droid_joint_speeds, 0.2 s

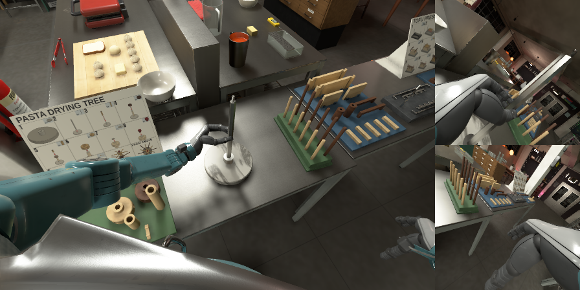R joints 19 80 -68 123 3 -52 114, 329 -378 194, 9 15 -98, 87 -50 0, 96, tips 15 -12 123, 21 106 124, 4 106 125. L joints 37 17 -76 33 37 47 107, 542 104 191, 27 -96 -1, -96 -27 1, 11, tips 14 -34 124, 20 -59 125, 4 -60 125. Torso joints 521. Base. Camera 89 20 768, 56 16 -81, 27 -96 0

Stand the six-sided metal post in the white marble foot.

[0.00, 0.00, 0.00, 0.00, 0.00, -0.01, -0.01, 0.00, 0.000, 0.000, 0.000, 0.000, 0.000, 0.000, 0.000, 0.000, 0.000, 0.00, 0.00, -0.01, -0.02, -0.01, 0.02, 0.02, 1.00, -0.010, 0.085, 0.030, 0.001, -0.053, 0.018, -0.001, -0.031, 0.010, 0.000, 0.000, 0.000, 0.00]
